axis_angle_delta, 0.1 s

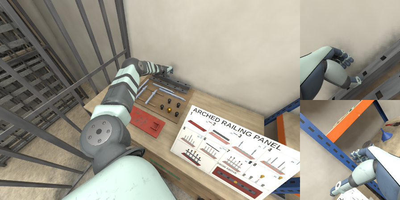R 444 -311 429, 53 85 1, 84 -52 -13, 81, tips 13 -10 103, 18 89 104, 3 90 105, -11 90 102. L 650 551 95, 36 -1 -93, -87 -35 -34, 40, tips 12 -13 104, 18 -66 105, 4 -65 105, -10 -67 102. Base. Head 54 52. Camera 98 61 687, 36 50 -78, 81 -59 0

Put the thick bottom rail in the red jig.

right position: 0.0 0.0 0.0
left position: 0.6 0.0 -0.7; rotation: 0.85 -0.53 -0.04 0.5; gripper: 4.0; thumb: 0.0 0.0 0.0; index: 0.0 0.0 0.0; middle: 0.0 0.0 0.0
base: 0.0 0.0 0.0
